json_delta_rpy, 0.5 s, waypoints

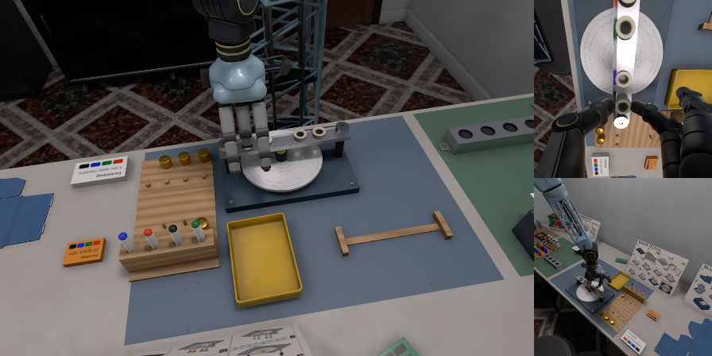R 479 -280 128, 5 -2 -100, 98 -19 5, 23, tips 0 -25 176, 30 96 176, 0 22 177, -30 95 176. Base. Camera 1010 -391 620, -62 18 -77, 34 94 -6

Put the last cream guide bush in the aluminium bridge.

{"arm": {"position": {"x": 0.4, "y": 0.5, "z": -7.3}, "rotation": {"roll": 0.1, "pitch": 0.0, "yaw": 0.0}, "grip": 0.05, "thumb": {"thumb_x": 0.0, "thumb_y": 7.6, "thumb_z": -2.2}, "index": {"index_x": 0.0, "index_y": -0.4, "index_z": 0.2}, "middle": {"middle_x": 0.0, "middle_y": -11.9, "middle_z": -3.9}, "ring": {"ring_x": 0.0, "ring_y": -0.1, "ring_z": 0.1}}}
